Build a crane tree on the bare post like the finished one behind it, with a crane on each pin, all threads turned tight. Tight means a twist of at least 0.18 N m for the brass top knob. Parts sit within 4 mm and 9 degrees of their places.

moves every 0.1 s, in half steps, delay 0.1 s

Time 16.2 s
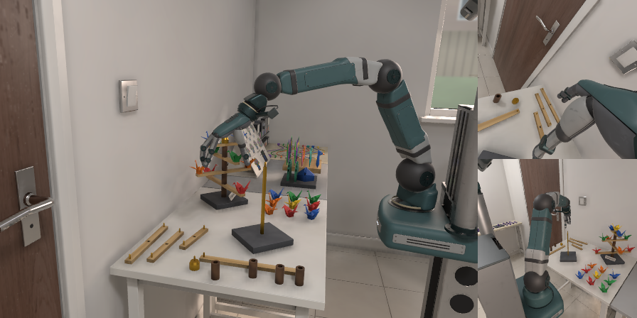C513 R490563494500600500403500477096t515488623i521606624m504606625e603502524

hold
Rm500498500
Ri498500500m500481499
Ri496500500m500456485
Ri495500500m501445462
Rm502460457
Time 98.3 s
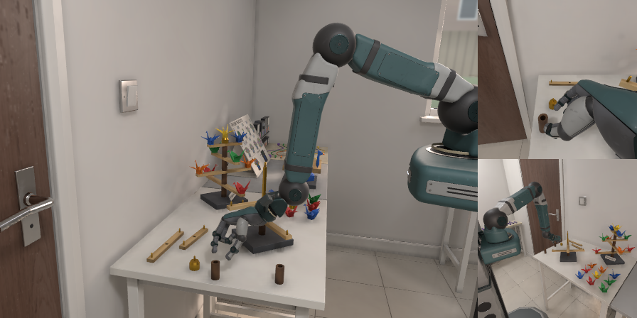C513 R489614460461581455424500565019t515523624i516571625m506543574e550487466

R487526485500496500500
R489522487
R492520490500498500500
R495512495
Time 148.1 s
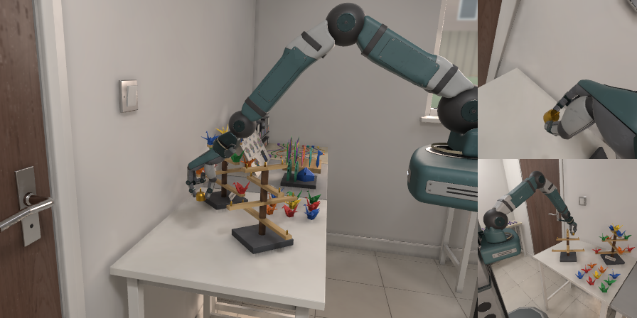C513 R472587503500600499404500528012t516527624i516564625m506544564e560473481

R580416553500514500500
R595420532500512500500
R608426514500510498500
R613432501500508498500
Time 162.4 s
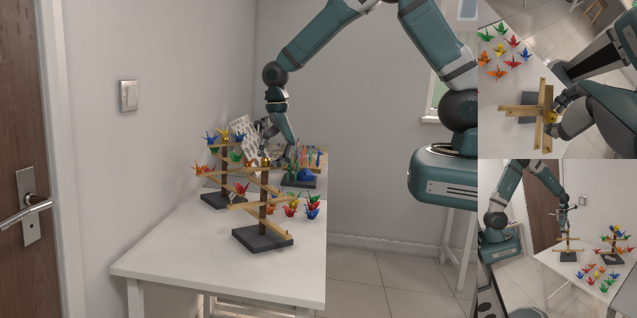C513 R520562509448585507584552485032t515523624i523570626m506570625e586447480

R498492516493392511500
R494496515497384512500
R491498512499382512500
R487500511503382513500
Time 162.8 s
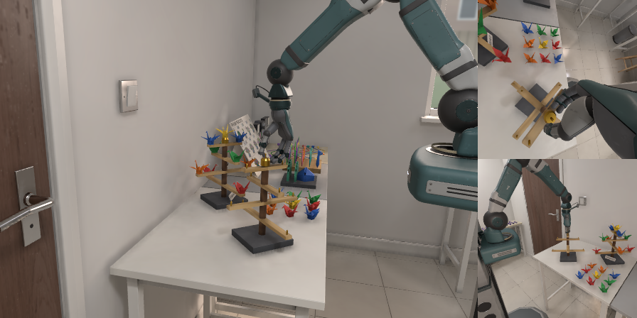C513 R519561511453581465570558542032t515523624i523570626m506570625e588447482

R486500509506380512500
R485500503508380510500
R485498501508382508500
R484498496511382507500
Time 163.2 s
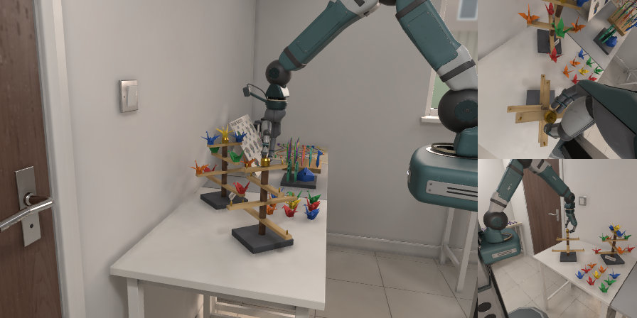C513 R518561511489581442509559580032t515523624i523570626m506570625e587448485

R485498493511382505500
R486498489512382501500
R489500487511382498500
R491500486511382496500
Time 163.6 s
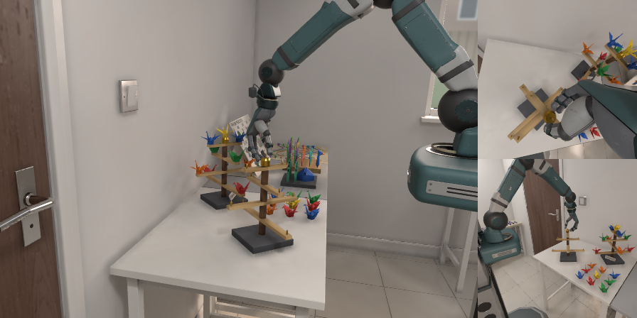C513 R517560511528585454449553568032t515523624i523570626m506570625e584450485

R494500482510380494500
R496500481510380494500
R500502482508382492500
R506502483506382491500
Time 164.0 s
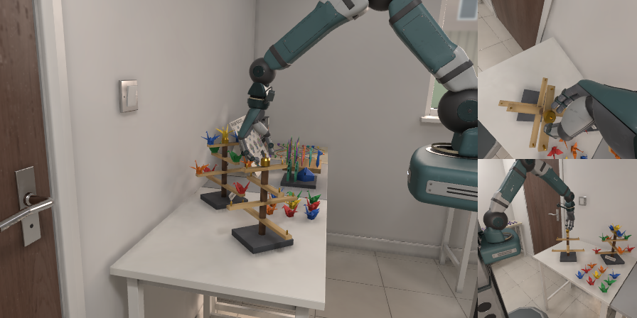C513 R516561509553585505415553500032t515523624i523570626m506570625e581452482

R507502485505382489500
R511500488503382488500
R512500491501382488500
R516500493499382487500
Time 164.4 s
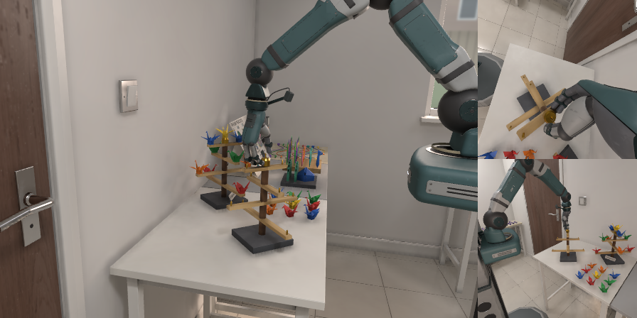C513 R517561508535581548447559439032t515523624i523570626m506570625e580451479

R515500497496382489500
R516500502494382490500
R515498506492382492500
R515500507489384493500
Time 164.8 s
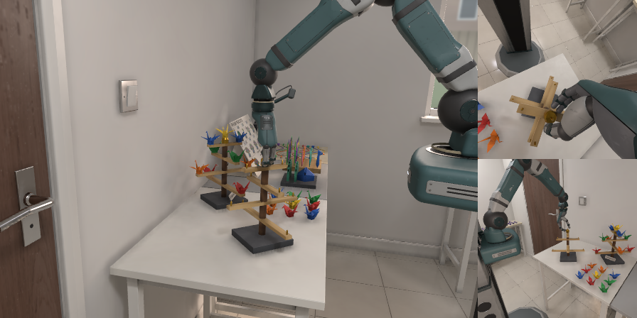C513 R518561507493581558516559421032t515523624i523570626m506570625e582450477

R512506511489388495500
R508510510490408498500
R505506505494450499500
R502500500498484500500
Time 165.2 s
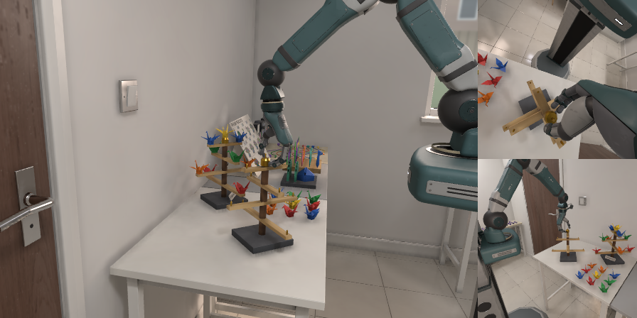C513 R519562508459585532570552452032t515523624i523570626m506570625e585448479

hold
hold
Rt500506500i500494500m500495500
hold
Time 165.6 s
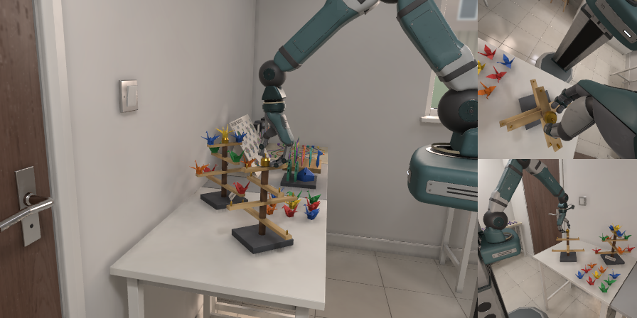C513 R520562508457585528574552456032t515523624i523570626m506570625e585448479

Rt500506500i500494500m500495500
Rt500505500i500494500m500495500
Rt500504500i500494500m500495500
Rt500499500i500499500m500495500
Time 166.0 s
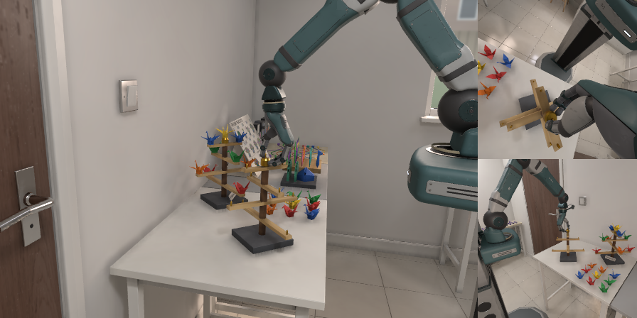C513 R520562508457585528574552456018t515530625i524562626m506564626e585448479

Rt501503499i500498499m500498499
Rt501508498i499496498m500497498
Rt501510497i499495498m500496497
Rm500495498
R498500498502516500500
R494502492506554501500i499495499
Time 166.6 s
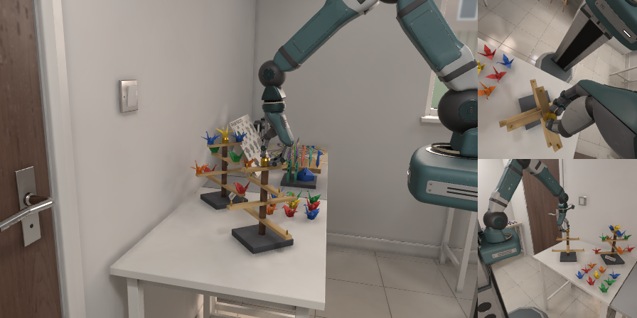C513 R520562508457586529573552456017t515531624i524561625m507564625e585448479

R490504490510590502500t500509498m499494498
R486504491511610505500
R483504494511616507500
R482504498510618510500t501511497m500495498
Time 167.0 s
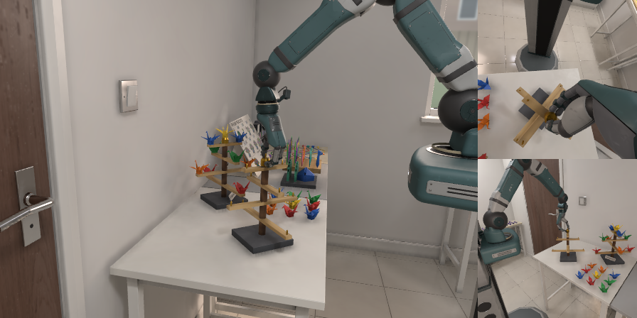C513 R519562507484582555532557424018t515529624i524560625m506564625e582449478

R481504502508620512500
R482502506506620512500
R483502511501618513500
R486502515501618513500
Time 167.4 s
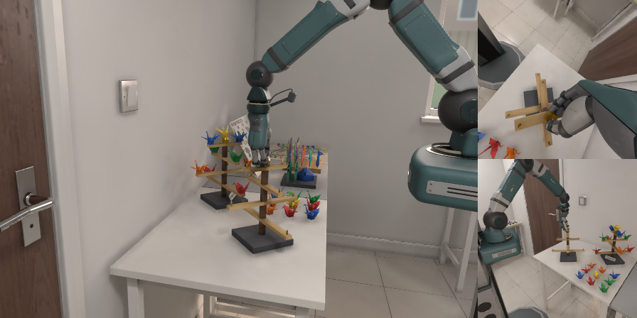C513 R517562507528580553460560430018t515529625i524560625m506564625e579452479

R490500518499618512500
R494500519495620511500
R497500522493620511500
R503500521492618508500
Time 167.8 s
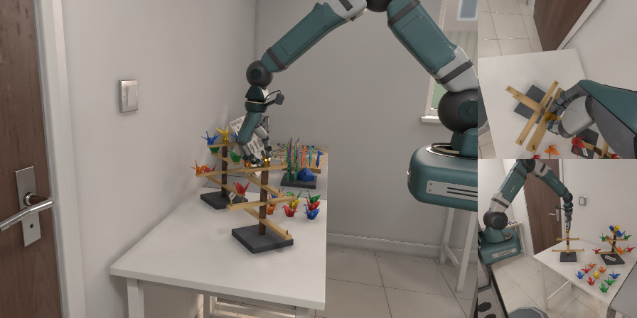C513 R516562508552584515417554486017t514530624i524560625m506563625e579453482

R505500522490618506500
R510502521490618506500
R514502518489618504500
R517502514487618501500
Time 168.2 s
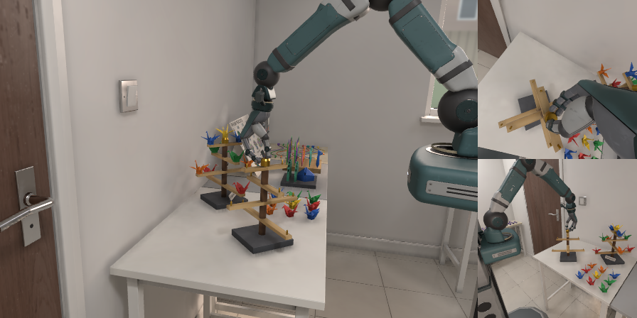C513 R516562510539586467431551552016t515531624i524560625m506563625e582451485

R518504510488620497500
R519504506487620495500
R520504502489618493500
R519504496490618491500
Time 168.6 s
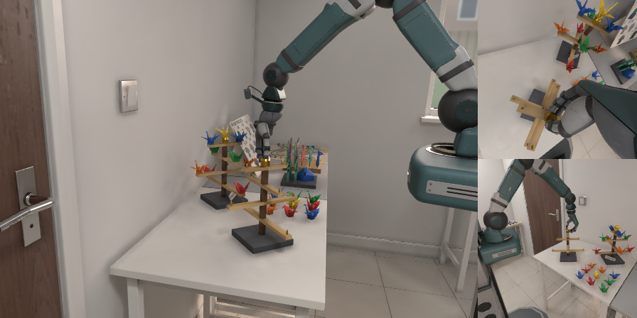C513 R517562512498582442494558581017t515529624i524560625m506564624e586449486

R518502492490618490500m500496500
R515502487492618488500
R512502484497618487500
R508502481499618485500
